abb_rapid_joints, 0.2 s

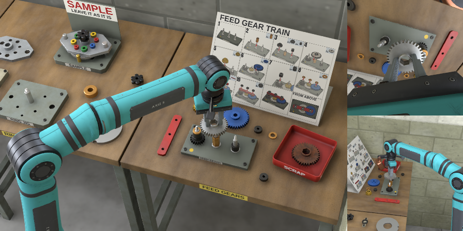R joints 39 4 92 0 84 -67, 563 -403 129, 0 0 -100, -47 88 0, 32. Camera -524 -809 1565, 57 29 -77, 36 -93 -8
MoveAbsJ [38.7,4.4,91.8,0.2,83.6,-66.5], vmax, fine, tool0;
g_MoveTo 31.7;

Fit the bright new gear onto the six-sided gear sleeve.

MoveAbsJ [39.5,4.6,94.0,0.2,81.3,-68.5], vmax, fine, tool0;
g_MoveTo 22.4;
